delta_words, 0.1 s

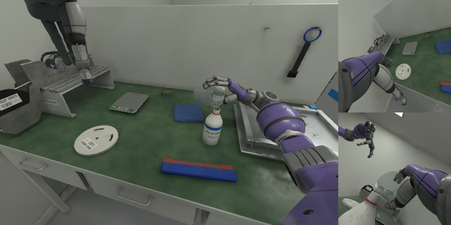R 157 265 498, -92 38 11, -37 -93 5, 68, tips 16 5 124, 21 88 125, 4 89 125, -12 85 122. L -155 80 261, 0 100 0, 49 0 -87, 96, tips 15 12 123, 21 -106 124, 4 -106 125, -13 -107 122. Camera 465, 0 57 82, 100 0 0

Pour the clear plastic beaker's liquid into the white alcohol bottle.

R right 1 tipaway 1 tipleft 1 close 15t500510500i500495500m500497499r500499500 L right 0
